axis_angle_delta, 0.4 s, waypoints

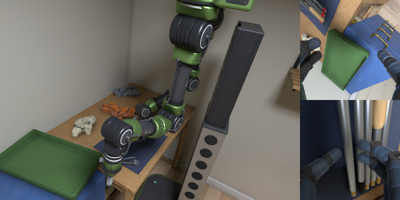R 312 50 41, 42 -6 -91, 90 -12 42, 24, tips 0 -22 146, 12 19 146, -12 19 147. L 217 504 302, 25 -44 -86, -29 81 -50, 89, tips 0 53 146, 12 -53 147, -12 -53 147. Base. Camera -34 956 939, 25 -81 -52, -92 -37 13

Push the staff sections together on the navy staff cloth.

right position: -0.1 -0.2 1.2; rotation: -0.93 -0.11 -0.36 0.1; gripper: 2.3; thumb: 0.0 0.1 0.0; index: 0.0 0.0 0.0; middle: 0.0 0.0 0.0
left position: 0.0 0.0 0.0; rotation: 0.95 0.30 0.00 0.1; gripper: 9.0; thumb: 0.0 0.0 0.0; index: 0.0 0.0 0.0; middle: 0.0 0.0 0.0
base: 0.0 0.0 0.0
